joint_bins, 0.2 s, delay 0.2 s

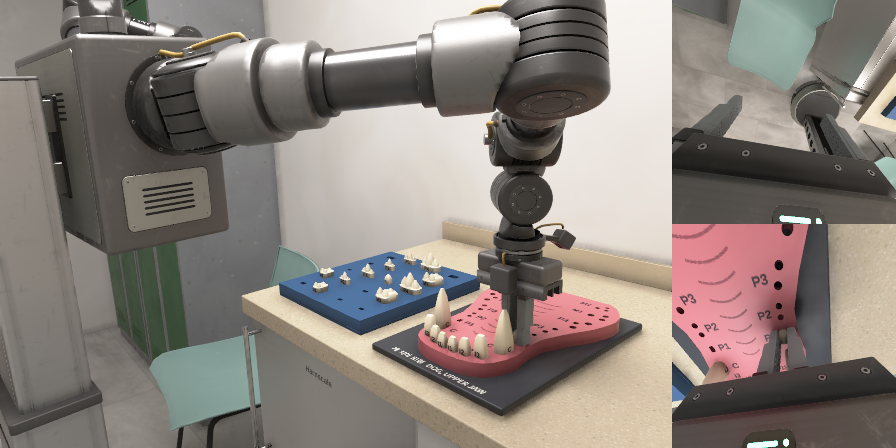R joints 103 65 -125 110 -67 -2 -43, 427 -465 49, 0 0 -100, -6 -100 0, 11. L joints -23 130 19 118 -63 27 140, 413 457 268, 0 0 -100, 0 -100 0, 110. Torso joints 812. Base. Camera -233 -853 400, 62 75 -23, 76 -65 -5

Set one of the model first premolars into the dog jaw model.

128 128 128 128 128 128 128 49 128 128 128 128 128 128 128 255 128 128 128 128
